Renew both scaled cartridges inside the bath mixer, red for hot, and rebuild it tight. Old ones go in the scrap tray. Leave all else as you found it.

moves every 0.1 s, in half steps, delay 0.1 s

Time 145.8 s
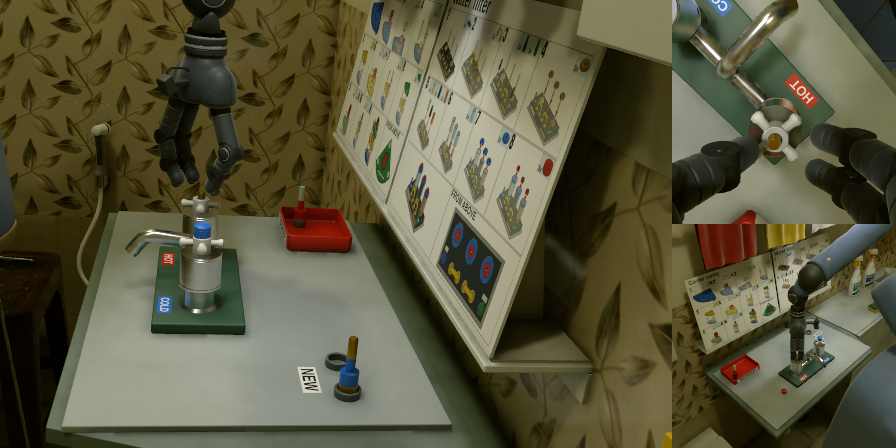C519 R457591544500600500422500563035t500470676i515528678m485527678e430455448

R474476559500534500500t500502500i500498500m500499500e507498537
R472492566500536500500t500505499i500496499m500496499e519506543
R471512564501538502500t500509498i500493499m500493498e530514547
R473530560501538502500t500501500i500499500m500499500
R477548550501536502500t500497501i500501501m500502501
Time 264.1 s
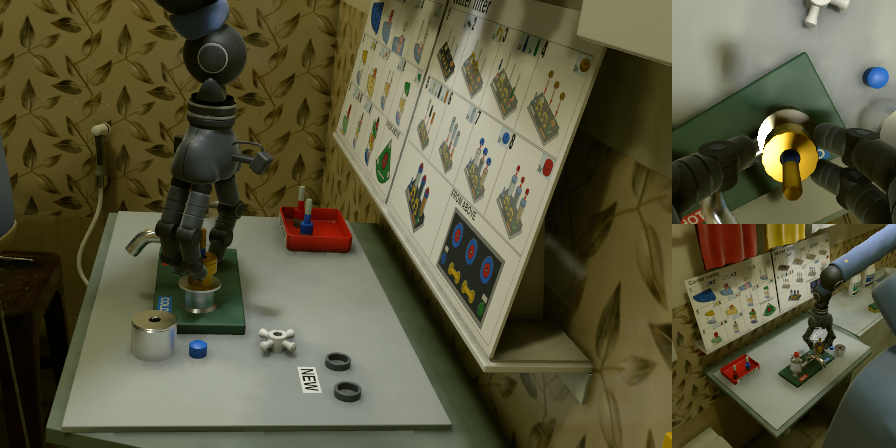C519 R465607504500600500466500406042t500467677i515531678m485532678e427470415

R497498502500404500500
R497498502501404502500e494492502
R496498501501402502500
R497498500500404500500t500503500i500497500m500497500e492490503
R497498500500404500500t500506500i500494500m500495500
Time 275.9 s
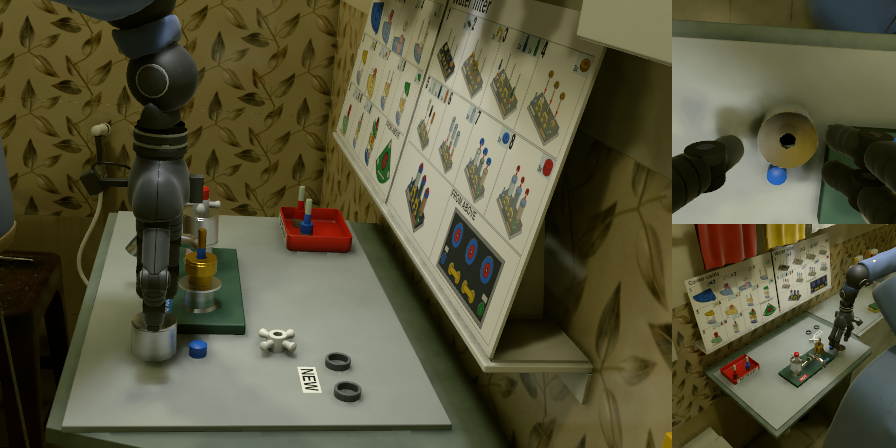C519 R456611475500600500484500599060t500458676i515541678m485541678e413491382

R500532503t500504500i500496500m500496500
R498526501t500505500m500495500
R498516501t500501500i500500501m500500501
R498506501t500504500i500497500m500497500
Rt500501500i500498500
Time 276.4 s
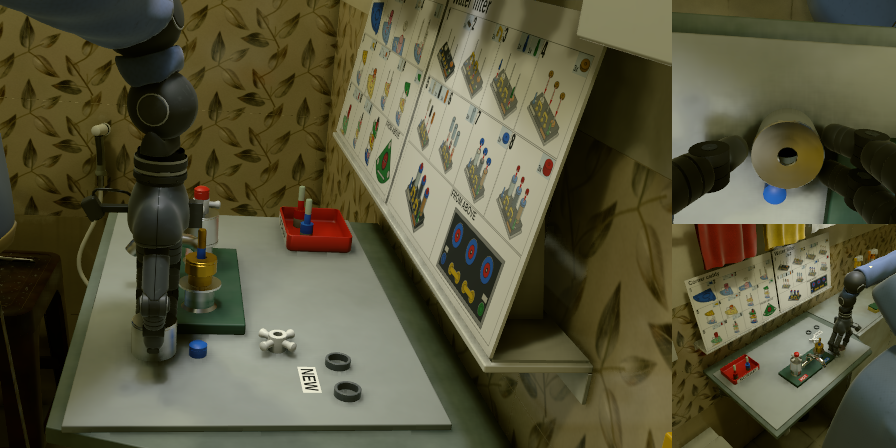C519 R456618476500600500484500599054t500461677i515538678m485538678e417496382

Rt500506499i500495499m500495499
Rt500503500i500497500m500497500
Rt500505500i500495500m500495500
Rt500500501i500499500m500500501
Rt500505499i500496499m500496499
Rt500511497i500492498m500492498
Rt500515495i500489497m500489497
Rt500514496
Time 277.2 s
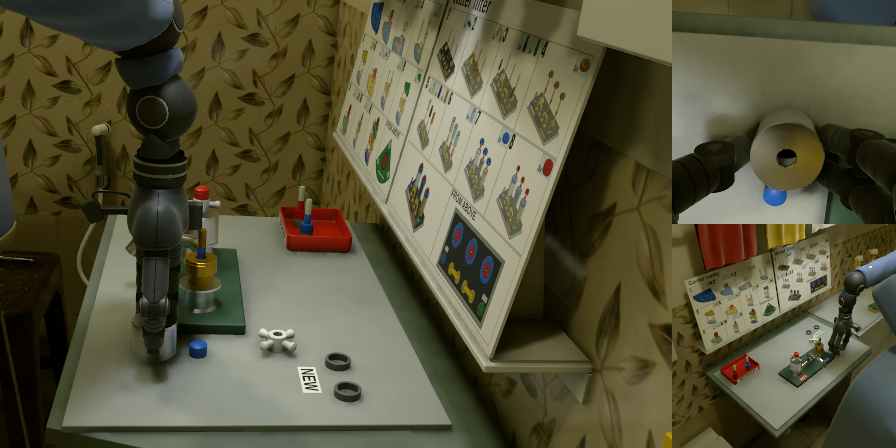C519 R456619476500600500484500599046t500465677i515534678m485534678e417496382

Rt500514496i500488497m500488497
hold
hold
R497486502
R498470504e484484499
R499446506e476472501
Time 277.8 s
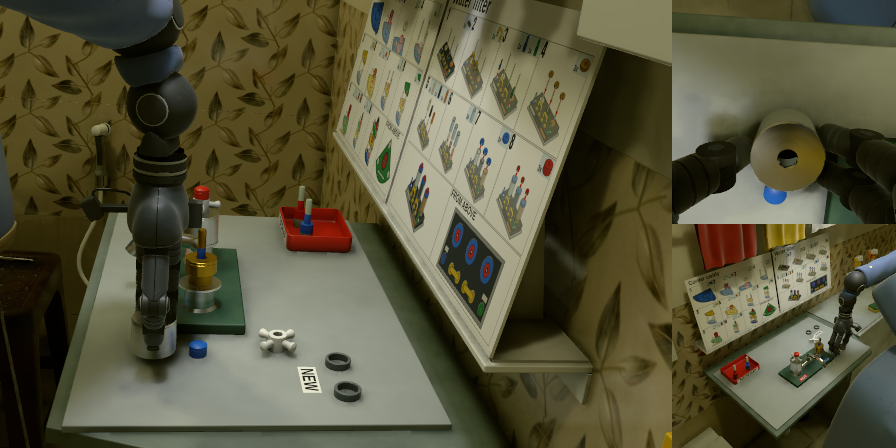C519 R456617476500600500484500599045t500466676i515534678m485534678e417496382

R503426510e471464504
R509414518e476460511
R517410530e485456524
R525414544e500454537
R532424556e514456549
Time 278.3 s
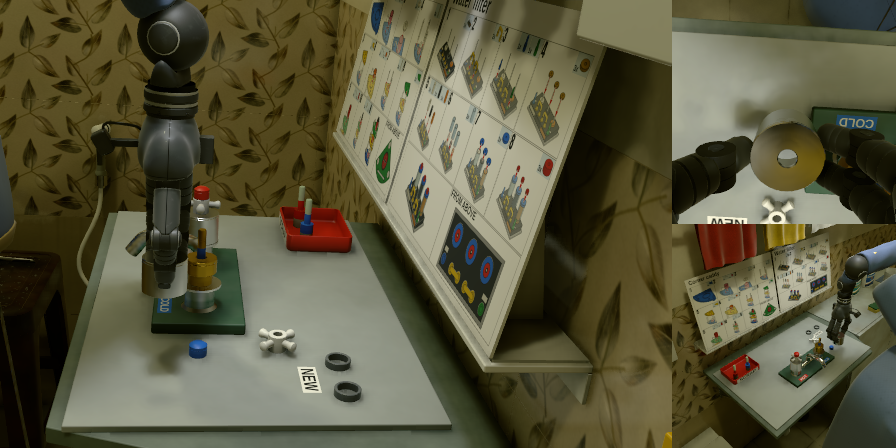C519 R459597480501600500484500599045t500466676i515534678m485534678e411485385

R539438569e530462557
R543452575e539468563
R542470573e545478564
R537486567e545488557
R530500550
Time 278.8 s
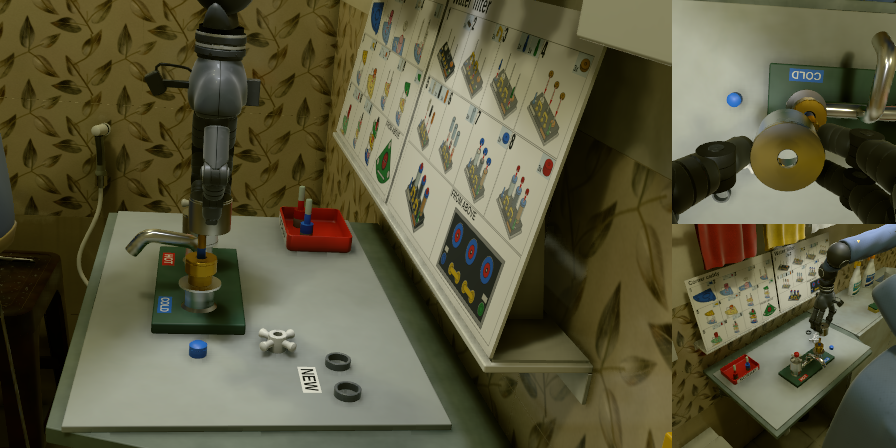C519 R469585498500600499484501599045t500466676i515534678m485534678e419474402

R519506533
R508506517
R500500507
hold
hold
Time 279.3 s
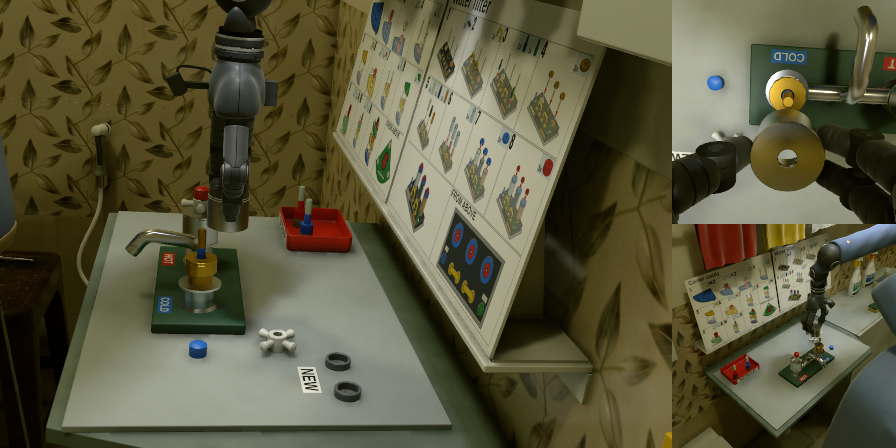C519 R473586504500600500484500599045t500466676i515534678m485534678e425473409

R483498500
R469498498
R464496495
R468500497
R477514500e498506491
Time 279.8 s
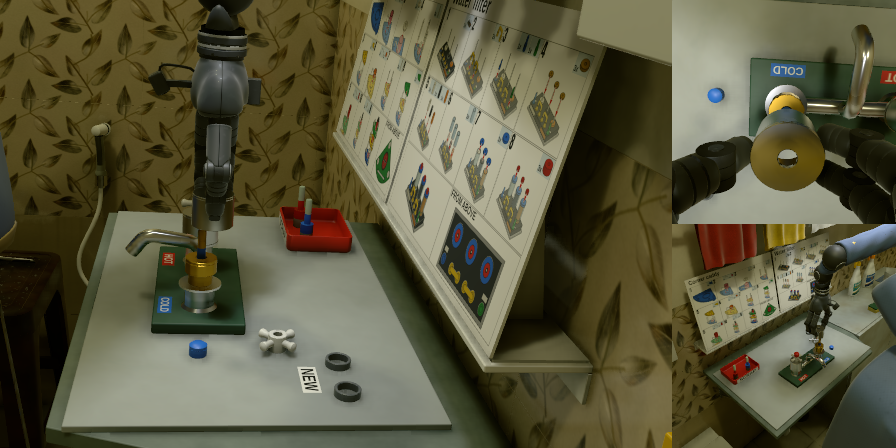C519 R467586503501600500484500599045t500466676i515534678m485534678e423474406

R488526501e508512497
R496530501e514518495
R498530501e515520494
R497528502e515518496
R497528502e515520496
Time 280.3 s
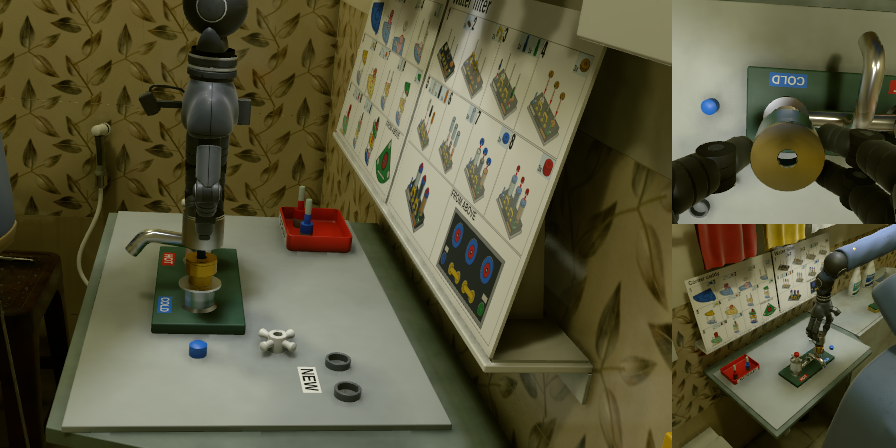C519 R465593502500600500485500599045t500466676i515534678m485534678e425476406

R497518502e509516496
R498508501
R500504503
R500504503
R500506503
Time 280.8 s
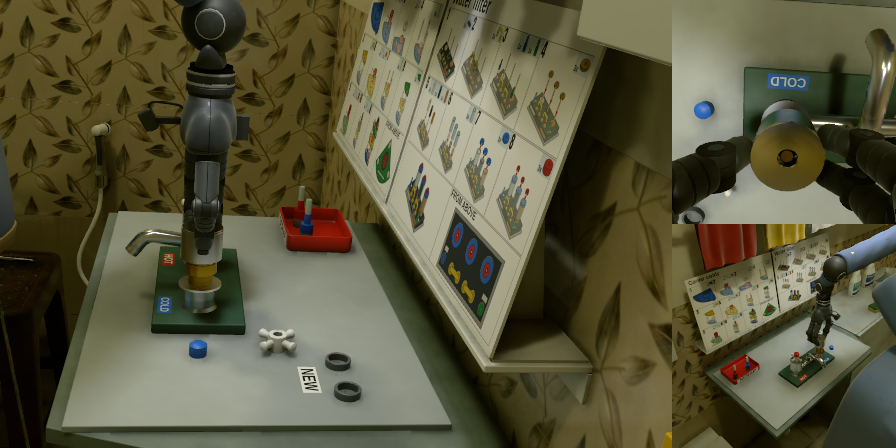C519 R465598502500600500484500599045t500466676i515534678m485534678e428479406

R498504501
R497502502
hold
hold
hold
R498508501
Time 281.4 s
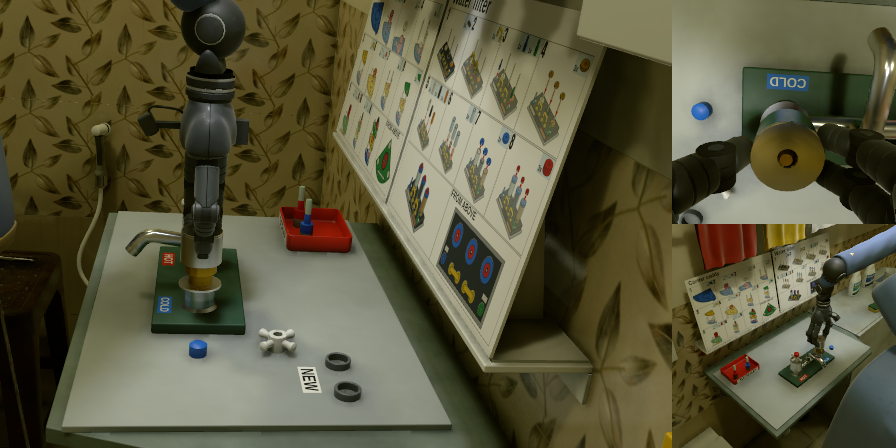C519 R465599503500600500484500599045t500466676i515534678m485534678e428479406

R498520501
R498528501
R500528503
R497522502
R497512502e504506499
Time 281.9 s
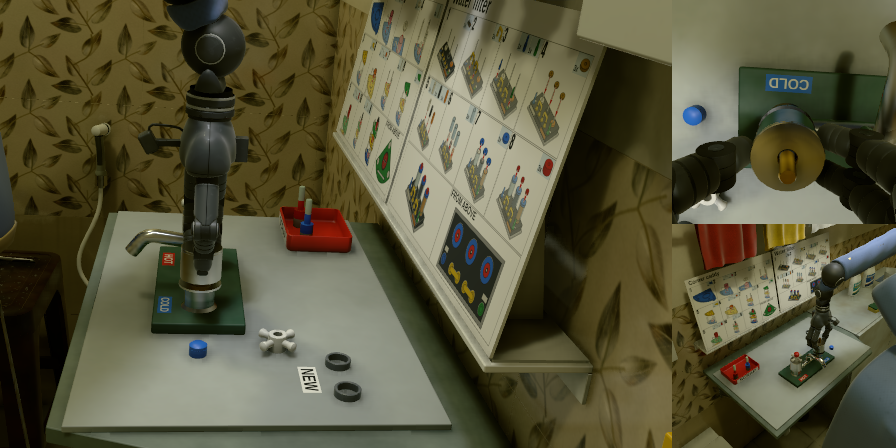C519 R465605502500600500484500599045t500466676i515534678m485534678e431483406

hold
R498498504
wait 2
R498498501t500511497i500491498m500491498
Rt500504499i500497499m500497499
Rt500499500i500501500m500501500
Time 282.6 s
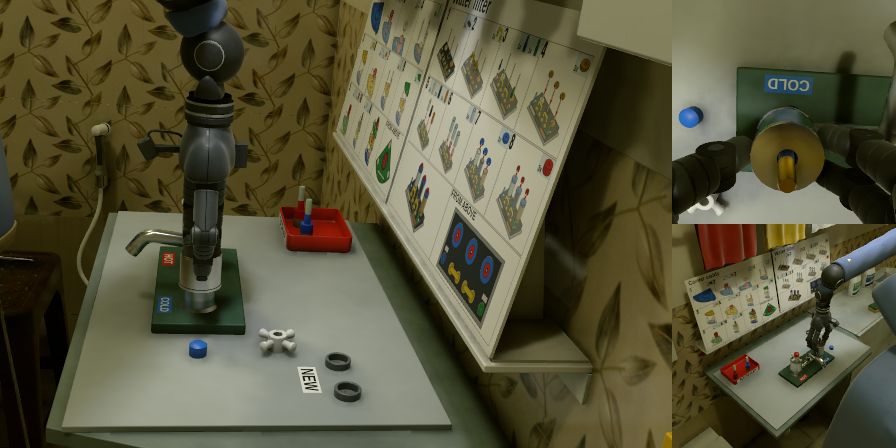C519 R465606502500600500484500599045t500466676i515534678m485534678e432483406

Rt500498500i500502500m500502500
Rt500497500i500503500m500503500
Rt500497500i500503500m500503500
Ri500503500m500503500
Rt500498500
Rt500498500
hold
R500494503
R500482503
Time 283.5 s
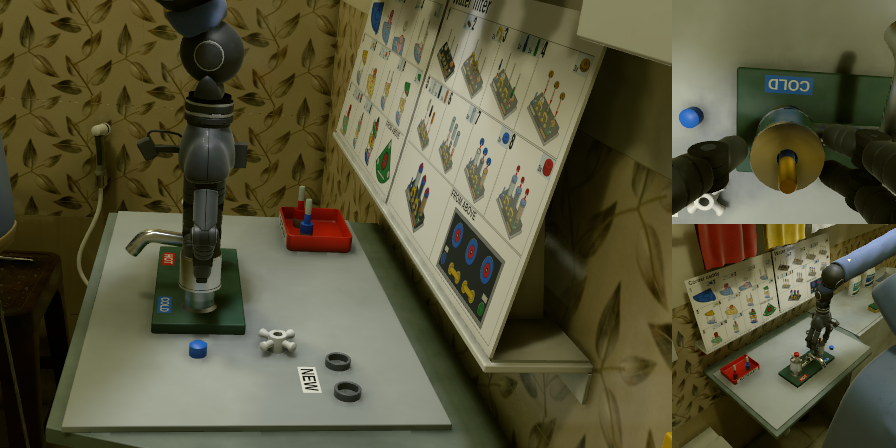C519 R465607502500600500484500599055t500461676i515539678m485538678e432483406

R498464501t500503501i500497501m500497501
R498444501t500502500i500499500m500499500
R503432500t500507499i500495499m500495499e468470497
R514436495t500501500i500499500m500499500e469472495
R523450488498502501500t500506499i500495499m500495499e478484494
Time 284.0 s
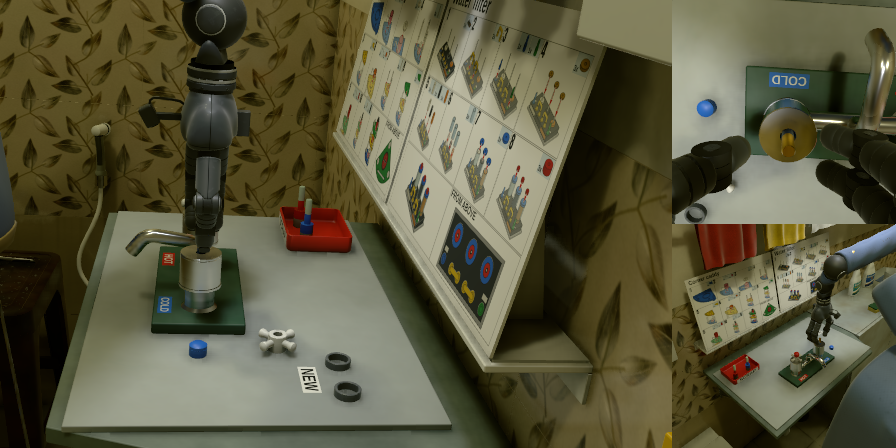C519 R466594502501600500484500599048t500464676i515536677m485536677e427478405

R536472478t500499501i500499501m500499501e488498491
R549494471500502500500t500504500i500497500m500497500e500510490
R559520466t500497501i500501501m500501501e512522489
R564540462e522534489
R564558462499502498500e530542490
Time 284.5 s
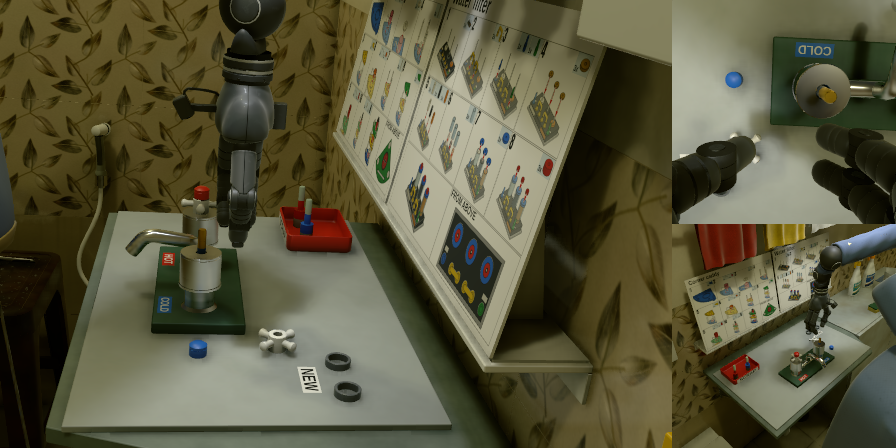C519 R478593494500600500486500599045t500466676i515534678m485534678e425477404

R559568466t500499500e533546491
R547576473499502498500e534548492
R534576479e531548492
R519558488e524538495
R508540497e516528495
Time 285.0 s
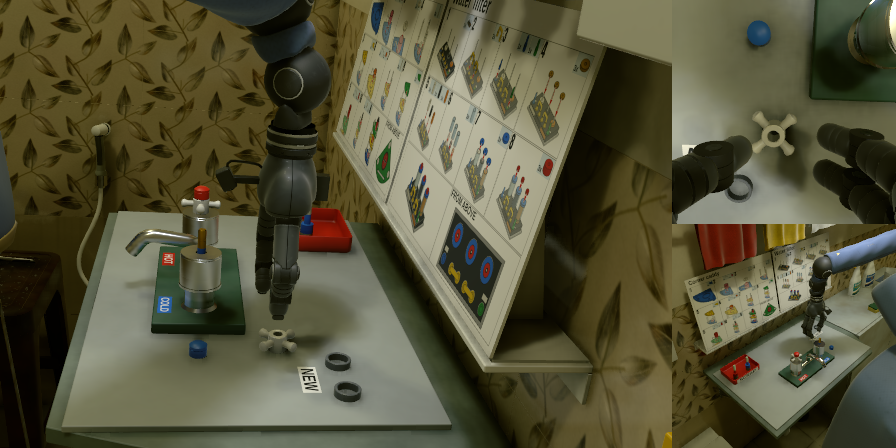C519 R492611486499600500487500599047t500464677i515534678m485534678e433489402

R501518502e508514497
hold
hold
R498508501500502500500
R498520501
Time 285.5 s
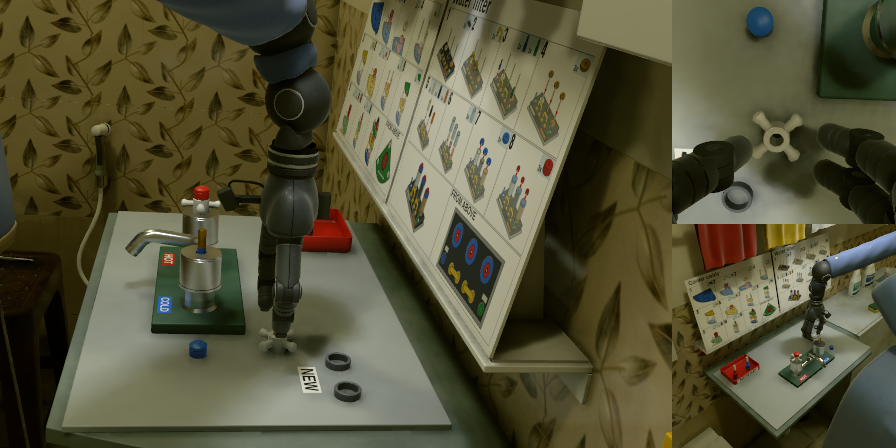C519 R492615486500600500487500599047t500464677i515534678m485534678e435491402

R498528501
R498528501t500504500i500495500m500495500
R497524502t500503499i500498499m500498499
R497516502t500507499i500494499m500494499
Rt500501500i500499500m500499500
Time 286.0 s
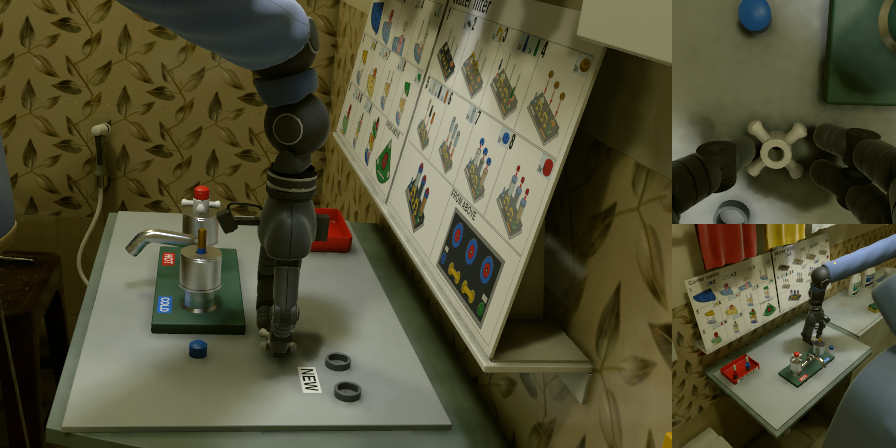C519 R492623486500600500488500599042t500467676i515531678m485531678e438496402

R500500503t500505499i500495499m500495499
Rt500501501i500498501m500498501
Rt500504500i500496500m500496500
Rt500503501i500497501m500496501
Rt500504500i500495500m500495500
Rt500502500i500499500m500499500
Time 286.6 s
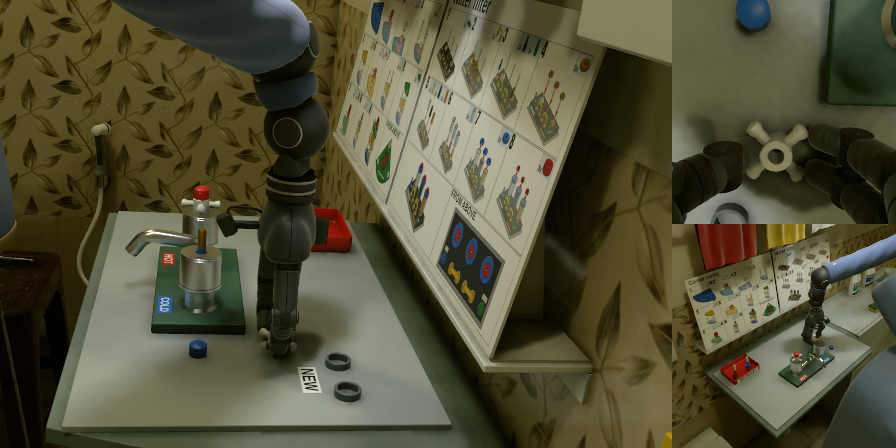C519 R493623486500600500488500599032t500472677i515527678m485526679e438497402

Rt500507497i500495498m500495498
Rt500512496i500492497m500492497
Rt500513495i500490496m500490496
Rt500513496i500489497m500489497
hold
hold
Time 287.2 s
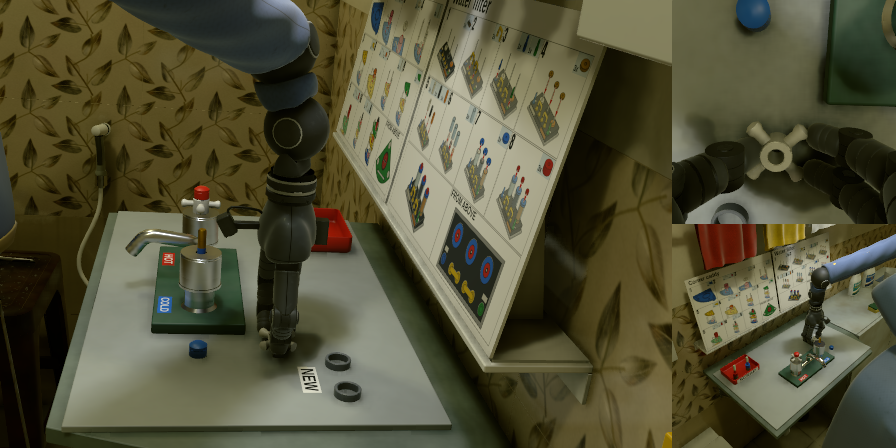C519 R493623486500600500488500599030t500473676i515526678m485526678e438497401

R498484501
R497468502500496500500
R495450504500488500500e481472502
R494440505500478500500e478462504
R492426509499470498500e474458505
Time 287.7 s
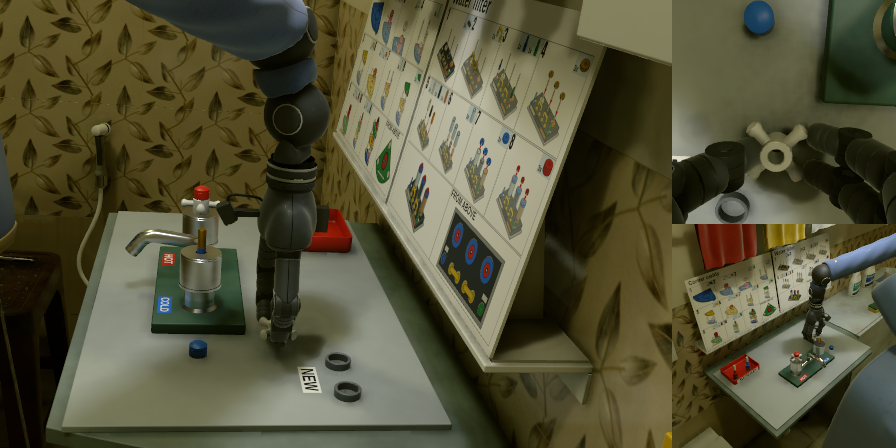C519 R492618486500600500484500599030t500473676i515526678m485526678e436493401

R485420514500464500500e472458506
R476420521498462501500e470454510
R469424528498464501500e474456512
R460432537500464500500e475460513
R452444543501462502500e478464514
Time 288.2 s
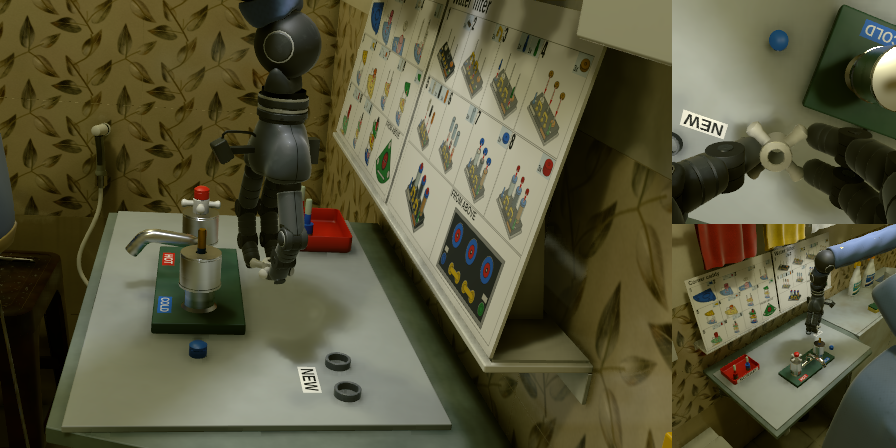C519 R487598490501600499454501589030t500473676i515526678m485526678e428481404

R441460549500462503500
R438474554498464501500
R441488554500466500500
R444498549501468502500e502488516
R457504537501476502500
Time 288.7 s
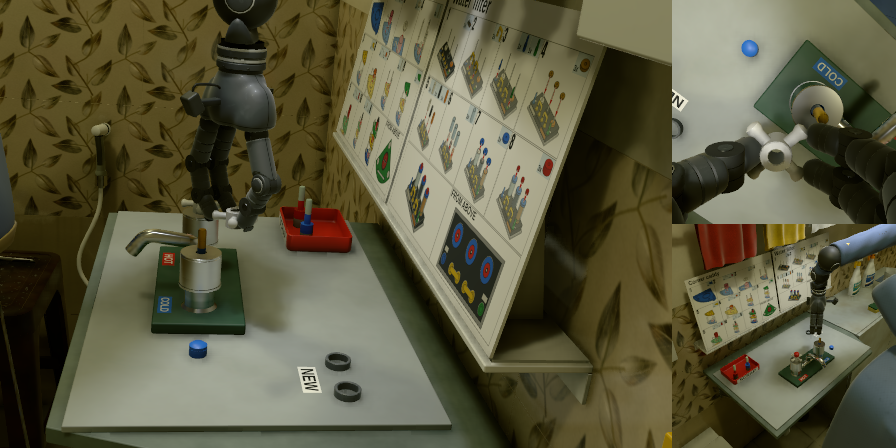C519 R473589502501600499427501569030t500473676i515526678m485526678e424472409

R470506527501484502500
R485504514501492502500
R495500506
hold
hold
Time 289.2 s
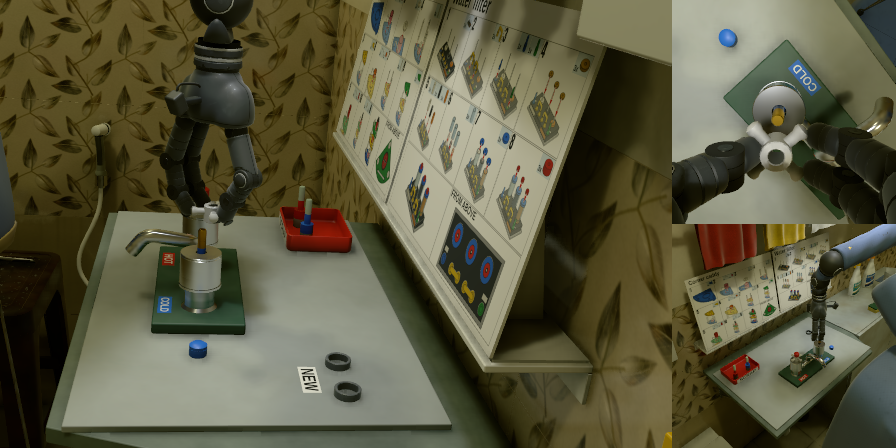C519 R466590508500600500419500558030t500473676i515526678m485526678e425471412

R492498493
R488498487
R485498484
R488498487
R491500492
